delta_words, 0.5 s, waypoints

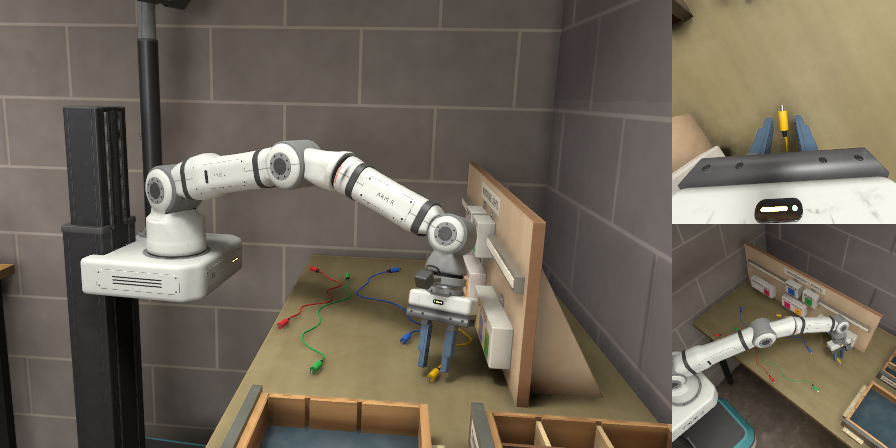R 180 449 975, -12 97 -23, -86 1 51, 30. Base. Camera 476, 0 21 98, 100 -2 0

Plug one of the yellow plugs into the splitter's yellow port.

R left 1 down 14 near 2 ccw 1 B500500500
